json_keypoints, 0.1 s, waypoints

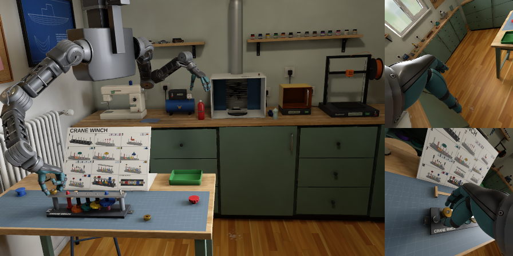R 271 -564 98, 1 -1 -100, 0 100 -1, 33, tips 15 23 124, 24 71 125, 6 71 125, -10 40 66. L 303 439 354, 0 0 -100, -100 0 0, 96, tips 15 12 123, 21 -106 124, 4 -106 125, -13 -107 122. Base. Camera 1408 -1138 660, -57 77 -28, 81 58 -5
{"right": {"points": [270.1, -563.4, 218.2, 270.8, -590.8, 98.4, 270.6, -537.4, 98.1], "thumb": [15.1, 22.6, 124.2], "index": [24.3, 70.9, 125.4], "middle": [6.2, 71.0, 125.3], "ring": [-9.8, 40.2, 65.6]}, "left": {"points": [303.0, 438.6, 473.6, 245.0, 438.6, 353.7, 361.0, 438.5, 353.6], "thumb": [15.0, 12.0, 123.1], "index": [21.1, -105.7, 124.2], "middle": [4.0, -106.2, 125.3], "ring": [-12.6, -106.9, 121.5]}, "base": [0.0, 0.0, 0.000]}

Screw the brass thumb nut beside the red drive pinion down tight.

{"right": {"points": [270.0, -563.8, 218.2, 282.7, -588.2, 98.3, 257.1, -540.5, 98.1], "thumb": [15.0, 21.7, 124.2], "index": [24.4, 71.7, 125.4], "middle": [6.1, 70.5, 125.3], "ring": [-9.8, 40.2, 66.2]}, "left": {"points": [302.8, 439.0, 473.2, 244.8, 438.9, 353.2, 360.8, 438.8, 353.2]}, "base": [0.5, 0.4, 0.000]}
